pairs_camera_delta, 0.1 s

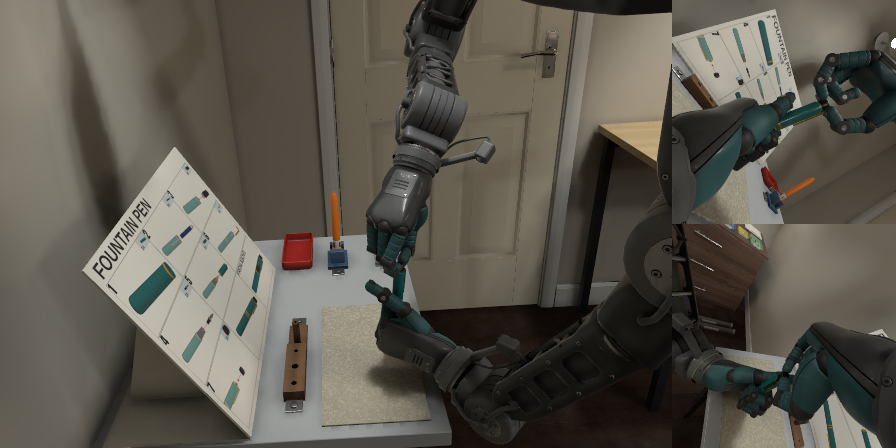R 83 64 763, -6 90 43, -50 35 -79, 1, tips 17 34 106, 18 57 108, 6 44 63, -10 42 56. L 84 94 837, -15 -69 71, 98 -2 18, 0, tips 65 -96 80, 23 -46 56, 5 -44 52, -12 -42 47. Base. Camera 559, -6 -90 -44

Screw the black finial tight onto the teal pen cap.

R: position x=+1 y=-1 z=+2 rotation rx=-0.4 ry=+26.6 rz=+12.9 grip=-1 thumb thumb_x=+1 thumb_y=+10 thumb_z=-5 index index_x=+2 index_y=-11 index_z=-6 middle middle_x=+0 middle_y=+0 middle_z=+0 ring ring_x=+0 ring_y=+0 ring_z=+0 | L: position x=+0 y=+0 z=-1 rotation rx=+0.0 ry=+0.0 rz=-0.1 thumb thumb_x=+0 thumb_y=+1 thumb_z=+0 index index_x=+0 index_y=-4 index_z=-1 middle middle_x=+0 middle_y=-5 middle_z=+0 ring ring_x=+0 ring_y=-3 ring_z=-1 | base forward=+0 left=+0 turn_left=+0.0
